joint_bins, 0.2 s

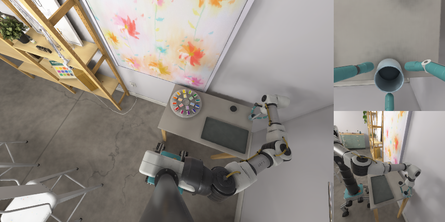R joints 64 53 -72 59 78 -79 41, 613 -565 42, 0 0 -100, 81 -59 0, 59, tips 0 -36 200, 31 18 200, -31 18 199. Torso joints 430. Base. Camera 37 6 1129, 34 12 -93, 31 -95 -1

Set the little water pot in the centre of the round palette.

128 128 128 128 128 128 128 81 128 131 128 125 127 128 130 127 128 128 128 128 128
